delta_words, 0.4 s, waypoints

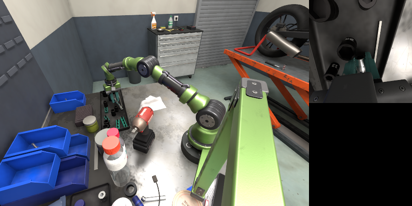R -262 538 720, 0 100 0, 84 0 55, 22. Camera 1459, 0 62 79, 100 0 0

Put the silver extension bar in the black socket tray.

R up 1 tipaway 0 open 15
